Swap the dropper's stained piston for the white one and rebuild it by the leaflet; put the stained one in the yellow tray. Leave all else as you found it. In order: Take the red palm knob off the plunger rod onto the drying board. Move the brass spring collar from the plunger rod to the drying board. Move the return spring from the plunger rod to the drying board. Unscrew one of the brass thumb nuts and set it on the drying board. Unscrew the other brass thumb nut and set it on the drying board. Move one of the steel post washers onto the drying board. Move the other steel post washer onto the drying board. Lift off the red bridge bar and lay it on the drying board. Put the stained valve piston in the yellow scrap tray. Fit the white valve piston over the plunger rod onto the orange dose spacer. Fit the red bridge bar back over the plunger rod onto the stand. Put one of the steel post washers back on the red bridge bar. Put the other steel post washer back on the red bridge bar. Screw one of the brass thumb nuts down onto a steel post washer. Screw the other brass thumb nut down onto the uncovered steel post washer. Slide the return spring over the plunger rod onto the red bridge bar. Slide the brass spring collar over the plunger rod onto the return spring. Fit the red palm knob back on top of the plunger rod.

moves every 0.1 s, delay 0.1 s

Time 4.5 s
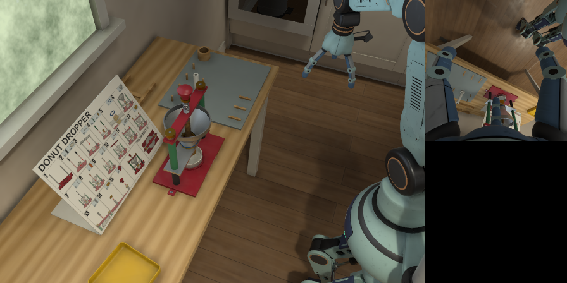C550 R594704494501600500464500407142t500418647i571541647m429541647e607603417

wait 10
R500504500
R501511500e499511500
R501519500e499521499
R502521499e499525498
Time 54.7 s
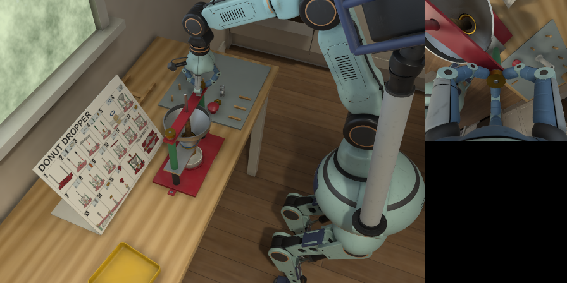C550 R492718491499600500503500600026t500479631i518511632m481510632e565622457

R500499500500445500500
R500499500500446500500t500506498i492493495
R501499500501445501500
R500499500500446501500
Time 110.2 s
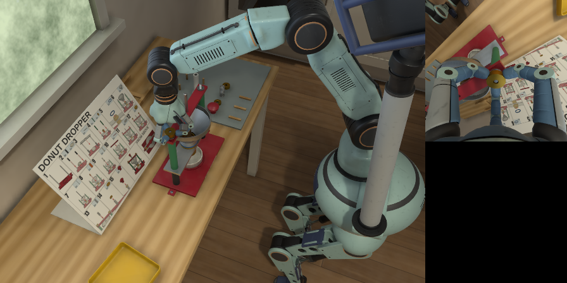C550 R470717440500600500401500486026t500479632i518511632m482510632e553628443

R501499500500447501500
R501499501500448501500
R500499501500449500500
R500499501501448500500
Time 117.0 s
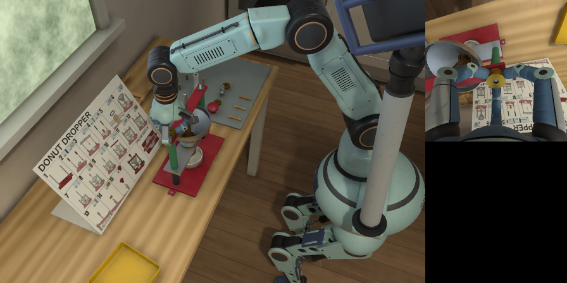C550 R470717440500600500409500459026t500479631i518511632m482511632e553628443

R500499501500448500500
R500499500500448501500
R501499501500447501500
R500499501501448501500
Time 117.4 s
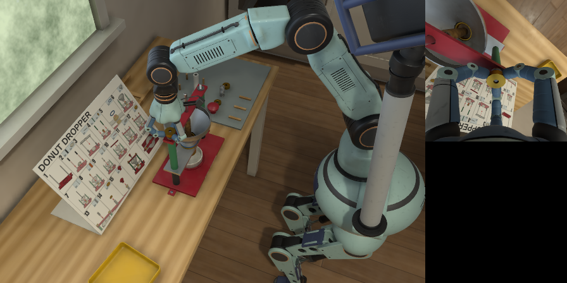C550 R470717440500600499475499403026t500479631i518510632m482511632e553628443

R500499501501449501500
R500499500500449500500
R500500500500447500500
R500499501500447501500
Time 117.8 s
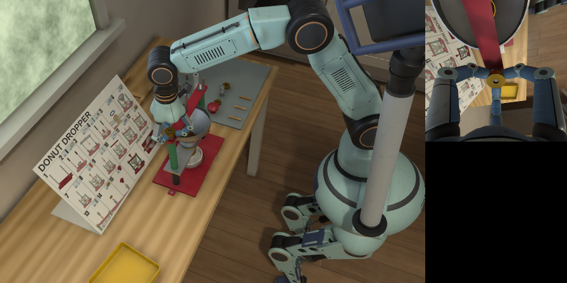C550 R470717440500600500551500414026t500479631i518511632m482511632e553628443

R500499500500448501500
R500499500500451500500
R500498500500469500500t500506497m510496495
R500497500
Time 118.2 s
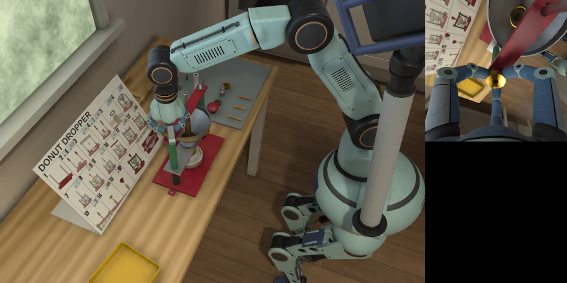C550 R470717440500600500594500466026t500478631i518510632m482511632e553628443

Rt500504497i492495495m509497496
R500499500500500500500t500503498i494496496m507498497
hold
hold
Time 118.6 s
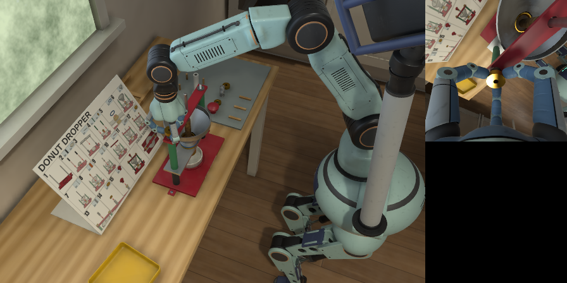C550 R470716440500600500599500483027t500478631i518510632m483512632e553628443

R500491500
R500481500500501500500
R500470500500504500500
R501464501500507500500t500504498i492497496m507497496
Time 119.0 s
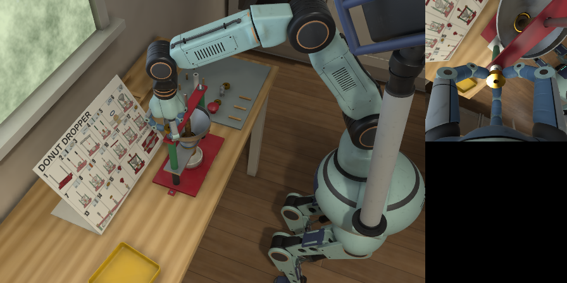C550 R470712440500600500598500483027t500478631i519510632m483512632e554627443

R503462507500509500500t500505497i491496495m508496495
R506466514500511500500t500506497i490495494m509496495
R511477527500512499500i490495494m510495495
R515489539500512499500
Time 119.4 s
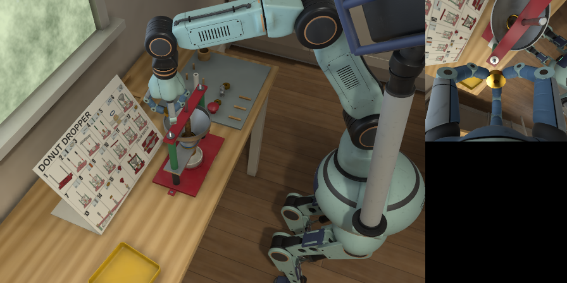C550 R471698442500600500596500472027t500478631i519510632m483512632e558624444

R517497547500512500500
R519499549500512500500
R520500549501512500500
R519500549501512500500
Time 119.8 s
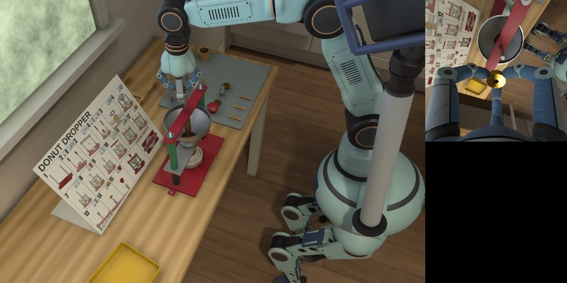C550 R479694462500600499588500453026t500478631i519510632m483512632e564621449

R519500550500512499500
R519500550500512499500
R519500549501512500500
R520500550501512500500
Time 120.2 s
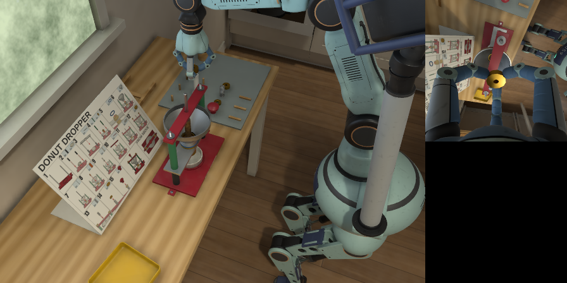C550 R488694484500600499578499437026t500478631i519510632m483511632e568620454

R520500550501512500500
R519500550501512500500
R519500550501512499500
R520501549501513499500
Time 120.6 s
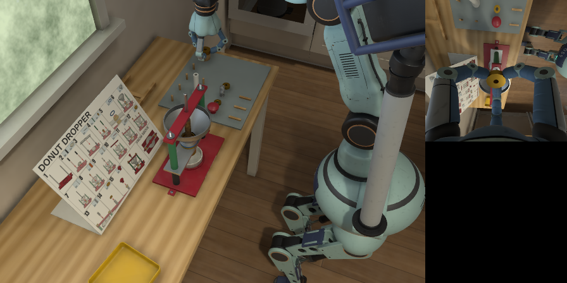C550 R497694506499600499565500424026t500478631i519510632m483511632e570620460

R519504549500513500500
R519507549500513500500
R519512549501514500500
R519515547501515500500
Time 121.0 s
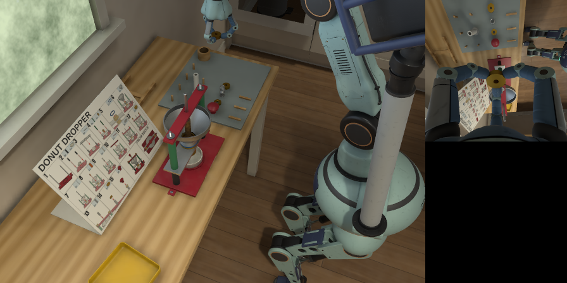C550 R505695525500600499551499414026t500478631i519510632m483511632e569624469

R518520546501516500500
R517525543501516499500
R516531539500517499500
R513535535500517500500
